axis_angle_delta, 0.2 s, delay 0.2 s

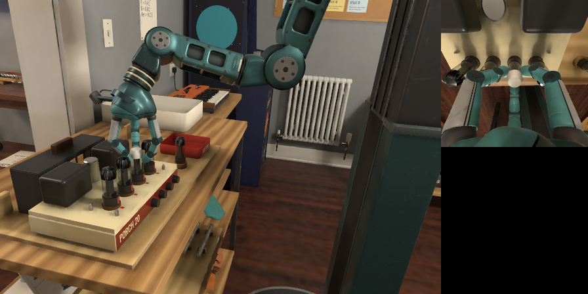R 456 139 936, 1 0 -100, -56 -83 0, 26, tips 0 -21 153, 18 11 153, -19 11 153. Base. Camera 162 743 1223, 16 -92 -37, -98 -19 5

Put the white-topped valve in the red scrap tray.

position: 0.0 0.0 0.0; gripper: 0.7; thumb: 0.0 2.5 -1.4; index: -3.1 -1.9 -2.3; middle: 3.0 -1.7 -2.1
base: 0.0 0.0 0.0
